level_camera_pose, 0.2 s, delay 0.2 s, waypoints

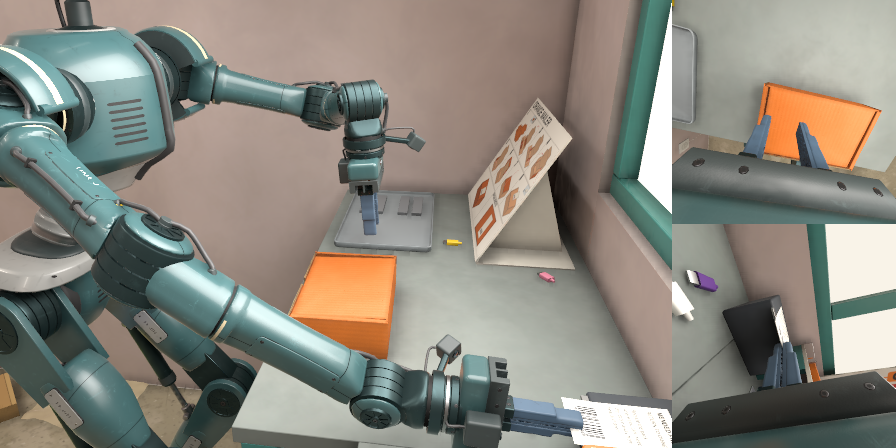R 249 441 508, 98 6 -18, 6 -100 -1, 0. L 56 372 929, 9 100 0, -15 1 -99, 36. Base. Camera 519, 0 37 93, 100 1 0
R562610377598506482506400499000 L514593482509600500485501401036 B500500500

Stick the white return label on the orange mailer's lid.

R563610377598506482506400500000 L514593481509600500485501401036
